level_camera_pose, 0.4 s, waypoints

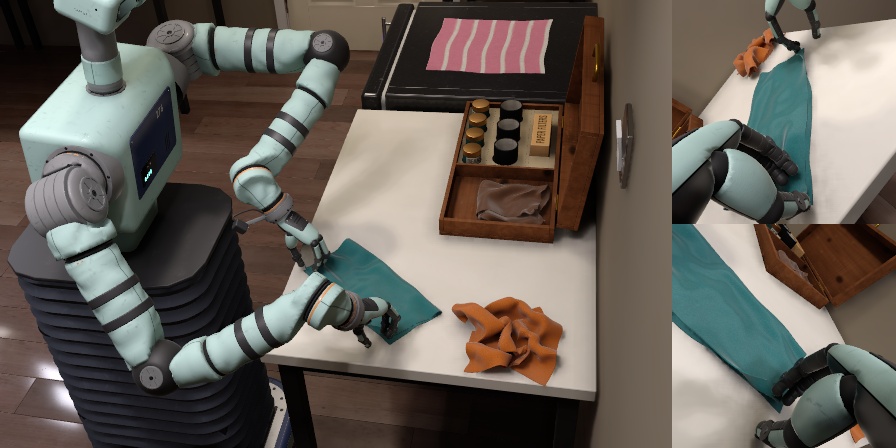R -36 1065 1006, 7 100 5, 81 -8 58, 26, tips 12 20 105, 18 59 105, 3 59 105. L -161 1062 1208, -1 100 1, -93 -1 36, 17, tips 13 -24 105, 18 -55 106, 4 -54 106. Base. Camera 1087, -6 62 78, 100 10 0
R491766502507600505581492558026t500500500i500500500m500500500 L460766552499600501407499536017t500500500i500500500m500500500 B500500500

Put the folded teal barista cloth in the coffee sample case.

L461759552500600500410500543023t500503500i500498500m500497500
